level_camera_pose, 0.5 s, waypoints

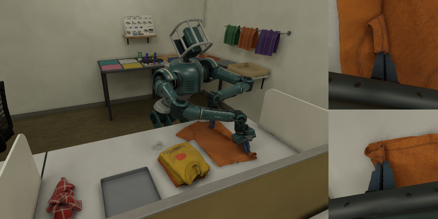R 440 682 840, 34 94 -8, -91 30 -30, 3. L 305 681 1079, 7 100 2, -95 8 -30, 2. Base. Camera 706, 0 46 89, 100 0 0
R610671460534594492409530470003 L576670520507600502405508470002 B500500500

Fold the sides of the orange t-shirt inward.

R609671459533594490409528470018 L575670519505600502405505470018
